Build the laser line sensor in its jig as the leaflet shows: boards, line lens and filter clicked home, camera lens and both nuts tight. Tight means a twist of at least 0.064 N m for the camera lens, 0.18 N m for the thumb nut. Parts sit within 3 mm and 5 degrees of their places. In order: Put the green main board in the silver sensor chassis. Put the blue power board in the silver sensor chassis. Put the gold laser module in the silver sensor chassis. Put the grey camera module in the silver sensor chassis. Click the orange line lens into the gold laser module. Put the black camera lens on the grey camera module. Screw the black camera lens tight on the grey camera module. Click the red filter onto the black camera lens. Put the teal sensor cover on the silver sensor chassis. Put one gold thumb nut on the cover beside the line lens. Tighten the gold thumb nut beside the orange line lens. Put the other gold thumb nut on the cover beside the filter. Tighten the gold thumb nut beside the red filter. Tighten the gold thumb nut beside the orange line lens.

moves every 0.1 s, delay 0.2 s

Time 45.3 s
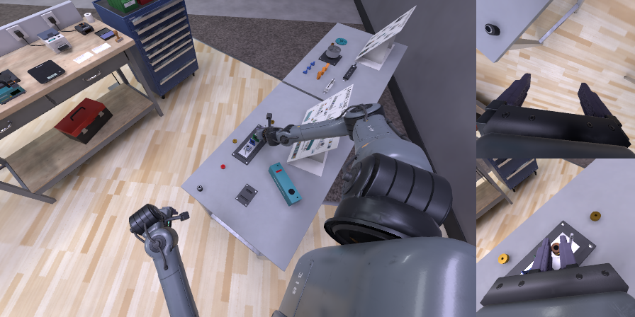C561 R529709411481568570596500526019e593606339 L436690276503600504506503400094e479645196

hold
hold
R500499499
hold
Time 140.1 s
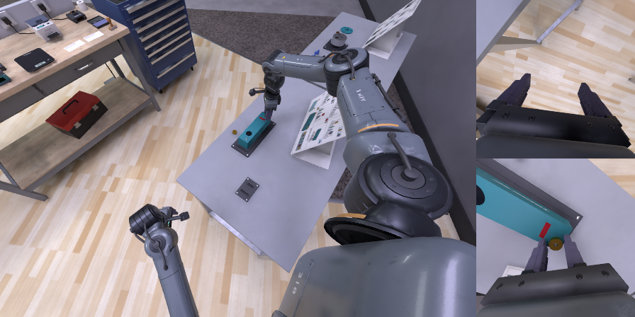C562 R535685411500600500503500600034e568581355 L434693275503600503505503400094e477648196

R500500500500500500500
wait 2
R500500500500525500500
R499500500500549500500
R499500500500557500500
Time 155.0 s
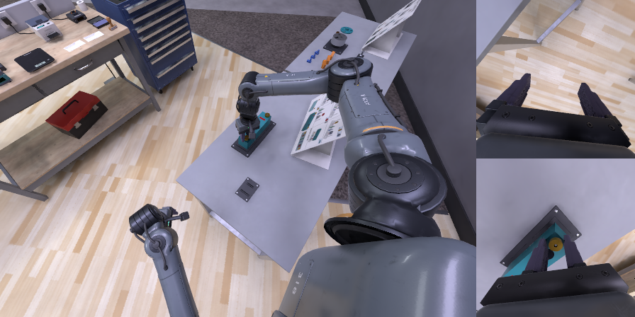C562 R508684375500600500406500466033e571585354 L434693275503600503505503400094e477648196

hold
R500500500500476500500e499495501
R500500500500451500500
R500499500500444500500
R501500500500444500500
R501500500500443500500
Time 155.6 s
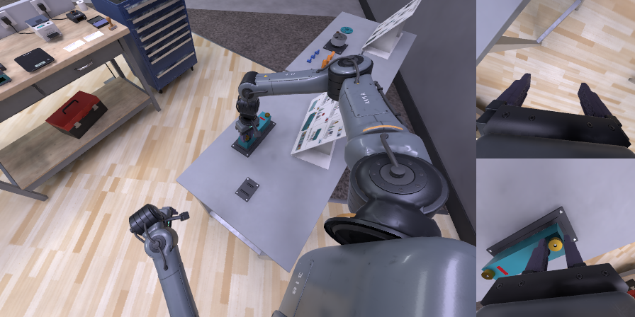C562 R508684375500600500424500435033e570584354 L434693275503600503505503400094e477648196

R500500500500443500500
R499500500500443500500
R500500500500443500500e495495502
R500500500500444500500
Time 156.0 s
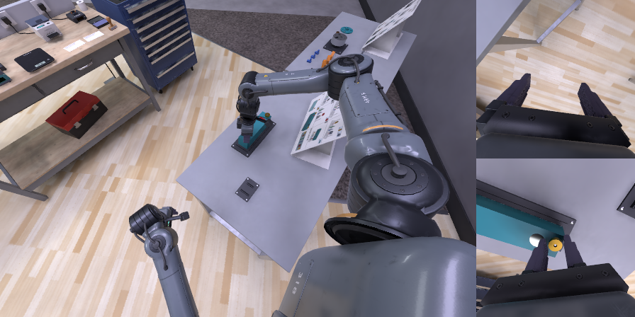C562 R508684375500600500501500400033e570583354 L434693275503600503505503400094e477648196

R499500500500444500500
R501500500500443500500
R501500500500443500500
R500500500500443500500
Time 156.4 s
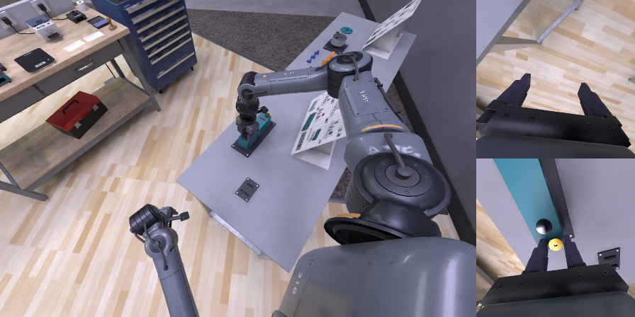C562 R508684375500600500577500436033e569582354 L434693275503600503505503400094e477648195

R499500500500443500500
R500500500500444500500
R500500500500444500500e498495501
R500500501500443500500
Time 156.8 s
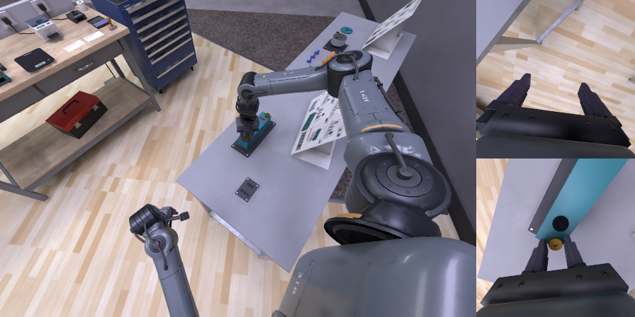C562 R508684375500600500598500519033e569581355 L434693275503600503505503400094e477648196

R499499501500443500500
R500500500500443500500
R500500500500443500500
R500500500500444500500
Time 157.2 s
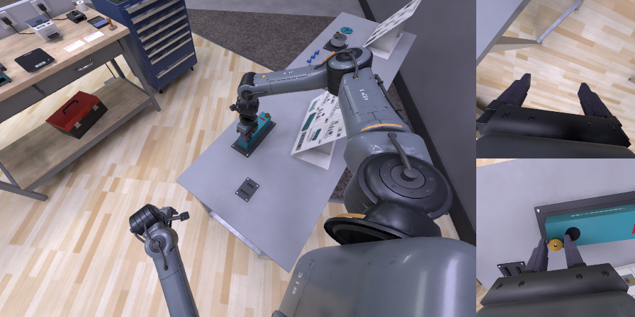C562 R508684375500600501549499587033e568580355 L434693275503600503505503400094e477648195

R500500500499444500500e498495501
R500500500499443500500
R500499500500451500483
R501500500500492500500
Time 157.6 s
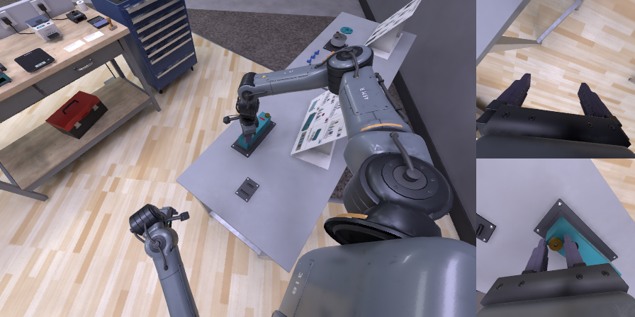C562 R508684375500600500465500594033e568578355 L434693275503600503505503400094e477648196

R500501500500535500500
R500501500500553500500
R500500500500556500500
R500500500500557500500e500500500
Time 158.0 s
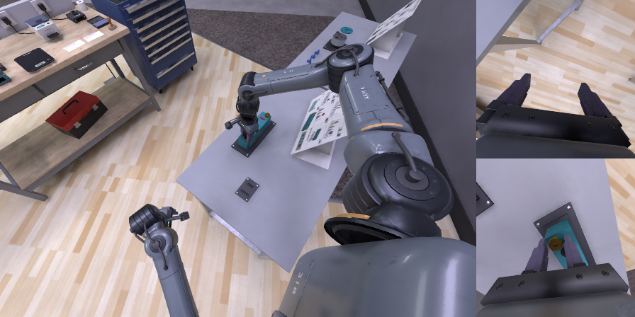C562 R508684375500600500452500588033e568578355 L434693275503600503505503400094e477648196

R500500500500557500500
R500500500500556500500
R500500500500557500500
R500500500500557500500
